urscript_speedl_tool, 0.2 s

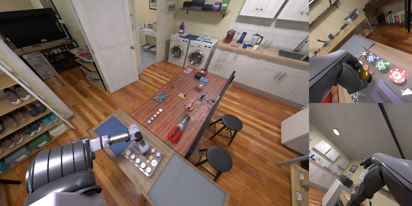R 264 570 -213, 76 47 45, 41 -88 24, 96, tips 15 -12 123, 26 105 124, 5 106 125, -16 106 122, -40 102 103. L -91 882 264, 0 100 0, -63 0 77, 24, tips 16 -26 124, 22 -68 125, 5 -61 124, -12 -43 56, -28 -40 51. Base. Head 59 48. Camera 999, 0 74 67, 100 0 0

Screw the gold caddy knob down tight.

speedl(in_tool([0.000, 0.000, 0.000, 0.00, 0.00, 0.00]), a=5) # right
rq_move(0) # right
set_thumb([0.000, 0.000, 0.000]) # right
set_index([0.000, 0.000, 0.000]) # right
set_middle([0.000, 0.000, 0.000]) # right
set_ring([0.000, 0.000, 0.000]) # right
set_little([0.000, 0.000, 0.000]) # right
speedl(in_tool([0.000, 0.000, 0.000, 0.00, 0.00, 0.00]), a=5) # left
rq_move(190) # left
set_thumb([0.005, 0.040, 0.010]) # left
set_index([0.003, -0.031, 0.006]) # left
set_middle([0.000, -0.018, 0.005]) # left
set_ring([0.000, 0.000, 0.000]) # left
set_little([0.000, 0.000, 0.000]) # left
set_base([0.000, 0.000, 0.00])
set_head([0.00, 0.00])
